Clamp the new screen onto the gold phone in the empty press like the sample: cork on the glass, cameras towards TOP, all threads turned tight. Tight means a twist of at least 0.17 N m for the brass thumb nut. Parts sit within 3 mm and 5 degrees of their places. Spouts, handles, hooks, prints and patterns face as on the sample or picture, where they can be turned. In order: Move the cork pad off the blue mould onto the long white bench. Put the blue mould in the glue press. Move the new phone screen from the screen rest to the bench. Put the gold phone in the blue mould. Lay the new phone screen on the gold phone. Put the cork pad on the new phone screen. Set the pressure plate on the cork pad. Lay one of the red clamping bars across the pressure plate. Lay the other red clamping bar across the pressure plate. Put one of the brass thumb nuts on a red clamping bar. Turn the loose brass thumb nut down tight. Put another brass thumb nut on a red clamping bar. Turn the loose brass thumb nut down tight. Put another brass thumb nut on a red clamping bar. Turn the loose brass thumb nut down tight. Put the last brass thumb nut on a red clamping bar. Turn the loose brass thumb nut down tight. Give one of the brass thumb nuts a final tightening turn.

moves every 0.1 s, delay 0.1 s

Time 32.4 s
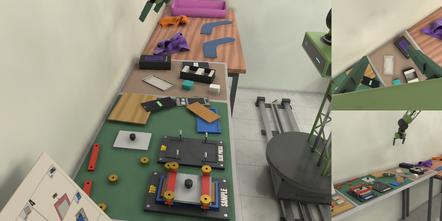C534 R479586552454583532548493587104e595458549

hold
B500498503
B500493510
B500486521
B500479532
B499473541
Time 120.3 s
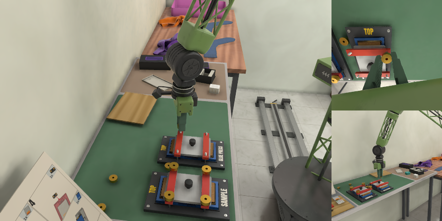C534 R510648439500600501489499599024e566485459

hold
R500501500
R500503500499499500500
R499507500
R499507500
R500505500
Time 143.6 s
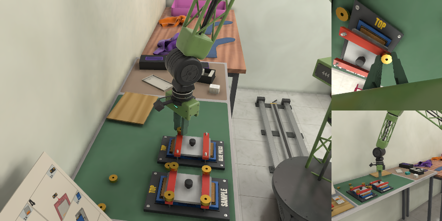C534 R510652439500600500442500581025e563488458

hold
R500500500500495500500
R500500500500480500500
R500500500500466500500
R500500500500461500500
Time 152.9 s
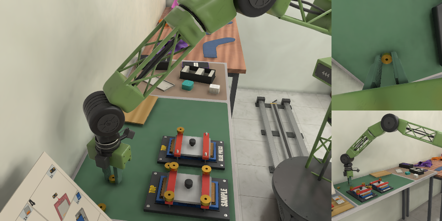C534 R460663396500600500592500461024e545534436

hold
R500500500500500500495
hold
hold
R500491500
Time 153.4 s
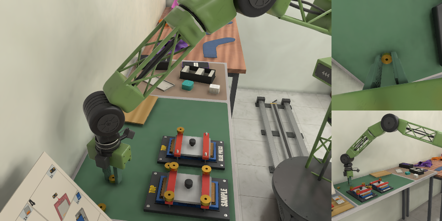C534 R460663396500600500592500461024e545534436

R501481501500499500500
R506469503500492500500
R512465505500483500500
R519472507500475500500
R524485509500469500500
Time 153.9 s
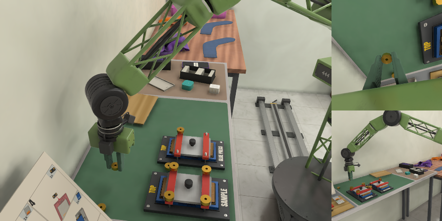C534 R465649398500600500599500483024e551520438

R525495510500467500500
R526497511500466500500
R526498510501466499500
R526498510501466499500
R525498510500466500500
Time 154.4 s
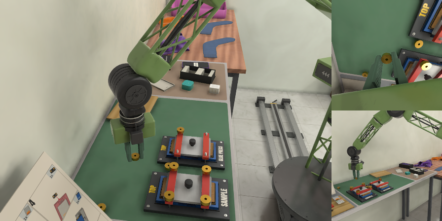C534 R479647404500600500589500546024e557507440

R525498511500466500500
R525498510500466500500
R526498510500466499500
R526498510500466499500
R526498510500466500500
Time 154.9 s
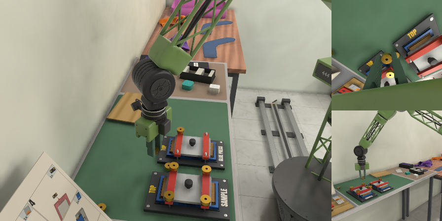C534 R493647409500600500543500590024e563497443

R525498510500466500500
R525498510500467500500
R523501509500470499500
R519502508500474500500
R512506505500483500500
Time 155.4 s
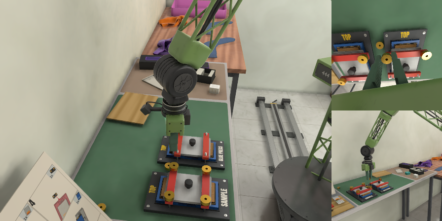C534 R504646414500600500490500600024e567491444

R507508503500491500500
hold
R501501500
hold
hold
R500504500
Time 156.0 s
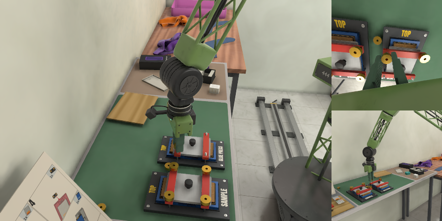C534 R507649415500600500478500598024e567491444

R499507500
R499507500
R500504500
R500503500
R500504500
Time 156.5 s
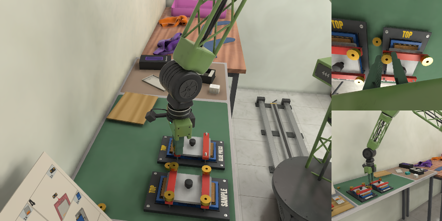C534 R507651415500600500478500598024e566493443

hold
hold
R500502500500517500500
R500502500500534500500
R500502500500540500500
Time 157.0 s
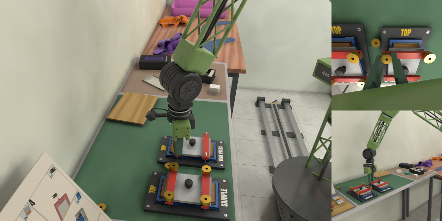C534 R507652415500600500502500600024e566493443

R500501500500541500500
R500501500500541499500
R500501500500541499500
R500501500500542500500
R500501500501542500500
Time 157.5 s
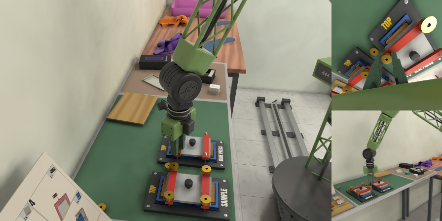C534 R507652415500600500566500575024e566493443

R500501500500541500500
R500501500500541500500
R500501500500541500500
R501501500500541500500
R501501500500540500500
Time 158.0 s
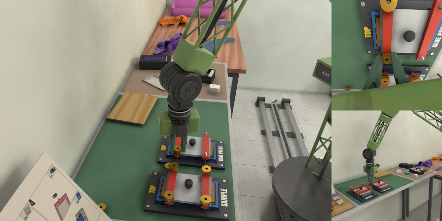C534 R507652415500600500600500499024e566493443

R501501500500540500500
R501501501500541499500
R501501500500541500500
R501501500500541500500
R501501500500541499500
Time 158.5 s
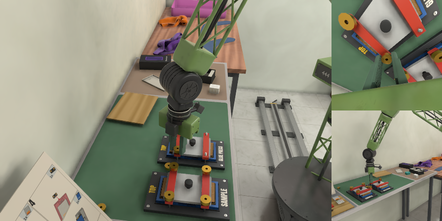C534 R507652415500600500571500430024e566493443

R501501500500540500500
R501500500500540500500
R501500500500541499500
R501500500500541500500
R501500500500541500500
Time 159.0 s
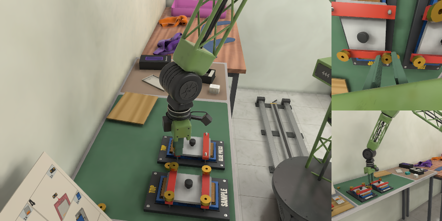C534 R507652415500600500502500400024e566493443

R501500500500540500500
R501500500500540500500
R501500500500541500500
R501500500500541500500
R501500500500541500500
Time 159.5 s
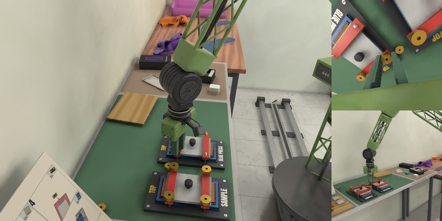C534 R507652415500600500432500427024e566493443

R501500500500541500500
R501500500500540500500
R501500500500540500500
R501500500500541500500
R501500500500541500500
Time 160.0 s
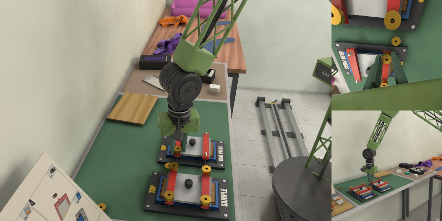C534 R507652415500600500400500495024e566493443

R501500500500541500500
R501500500500541500500
R501500500500540500500
R501499500500540500500
R501499500500536500510
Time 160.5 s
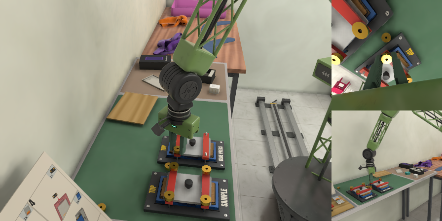C534 R507652415500600500425500566024e566493443

R501499500500520500509
R500500500500506500500
hold
R500500500500495500500
R500499500500480500500
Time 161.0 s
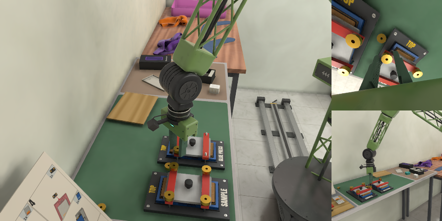C534 R507652415500600500436500577033e566493443

R500500500500466500500
R500500500500460500500
R500500500500460500500
R500500500500460500500
R500500500500460500500
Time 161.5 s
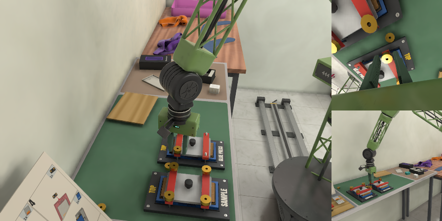C534 R507652415500600500401500517033e566493443

R500500500500460500500
R500500500500460500500
R500500500500460500500
R500500500500460500500
R500500500500460499500
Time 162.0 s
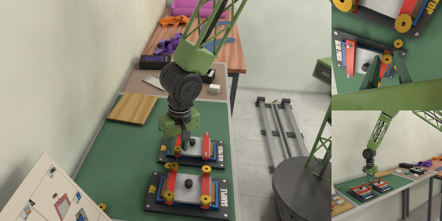C534 R507652415500600500417500444033e566493443

R500500500500460499500
R500500500500460500500
R500500500500460500500
R500500500500460500500
R500500500500460500500
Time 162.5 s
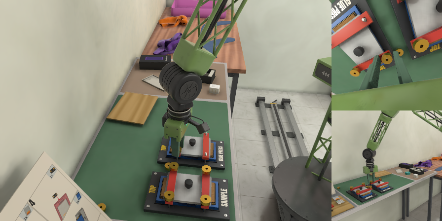C534 R507652415500600500471501404033e566493443

R500500500500460500500
R500500500500460500500
R500500500500460500500
R500500500500460500500
R500500500500460499500
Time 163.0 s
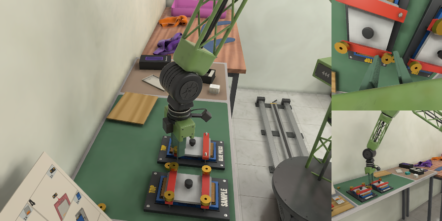C534 R507652415500600500552500415033e566493443

R500500500500460499500
R500500500500460500500
R500500500499460500500
R500500500500460500500
R500500500500460500500
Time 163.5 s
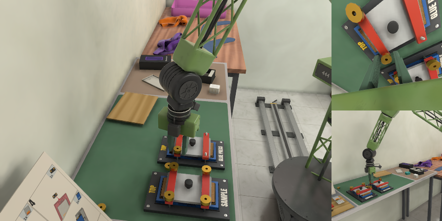C534 R507652415500600500597500474033e566493443

R500500500500460500500
R500500501500460500500
R500500500500460500500
R500500499500460500500
R500500500500460500500
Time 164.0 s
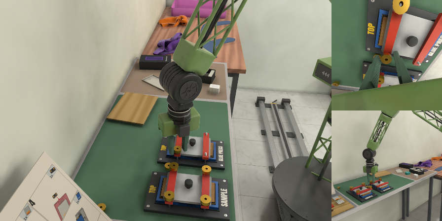C534 R507652415500600500591500541033e566493443

R500500500500460500500
R500500500500460500500
R500500500500460500500
R500500500500460500500
R500500500500460500500
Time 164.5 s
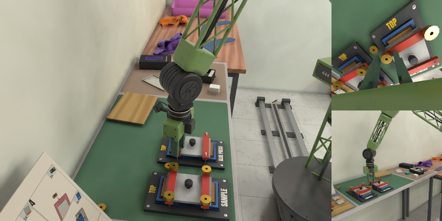C534 R507652415500600500530500595033e566493443

R500500500500460499500
R500500500500467499500
R500500500500483500500
hold
hold
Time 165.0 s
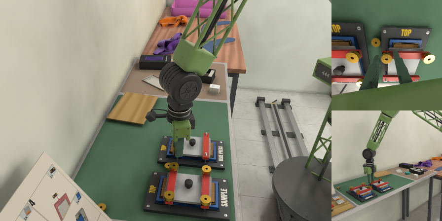C534 R507652415500600501485499599033e566493443

R500500500499501500488
hold
R500500500500500500500
hold
hold
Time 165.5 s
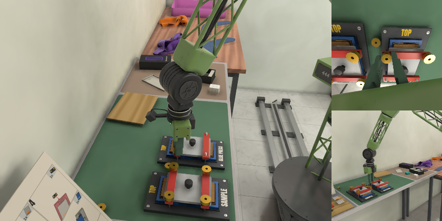C534 R507652415500600500486500599024e566493443

R500500500500500500496
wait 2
R500500500500517500500
R500500500500534500500
R500500500500540500500
R500500500500540500500
R500500501500540500500
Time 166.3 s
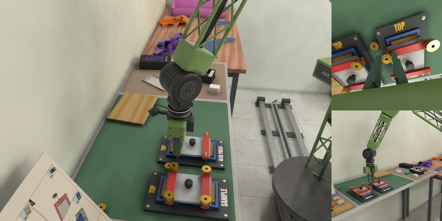C534 R507652415500600500533500594024e566493443

R500500501501540500500
R500500501501540500500
R500500501500540500500
R500500501500540500500
R501500501500540500500
